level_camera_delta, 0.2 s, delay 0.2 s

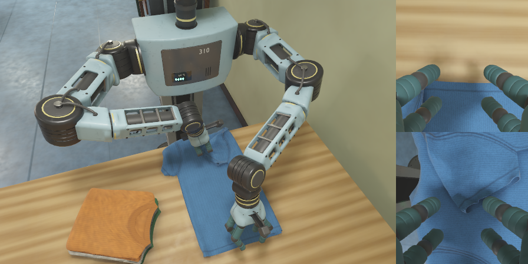R 24 675 457, 20 95 24, 30 18 -94, 40, tips 19 -28 131, 19 28 131, -19 28 131, -19 -28 131. L 149 662 135, 14 88 -44, -95 0 -30, 41, tips 19 28 131, 19 -29 131, -19 -29 131, -19 29 131. Base. Camera 1567, 1 80 60, 100 -1 0

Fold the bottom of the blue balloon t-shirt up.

R483500498501520508502t500500500i500501500m500501500r500499500 L487503496497503500499t500500500i500500500m500500500r500500500 B500500500
